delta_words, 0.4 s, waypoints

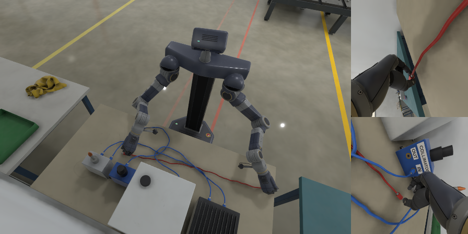R -246 993 454, -45 89 5, -12 0 -99, 16, tips 15 25 124, 15 68 125, 7 43 74, -10 40 66, -22 39 59. L 580 1022 245, 73 67 -11, 15 0 99, 5, tips 16 -32 124, 16 -59 126, 7 -45 63, -10 -42 56, -22 -42 51. Base. Camera 1058, 3 81 58, 100 -4 0

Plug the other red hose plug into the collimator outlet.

R right 0 close 1t500500500i500500500m500500500r500500500l500500500 L right 3 up 1 tipaway 0 close 5t500486496i502513496m500500500r500500500l500500500
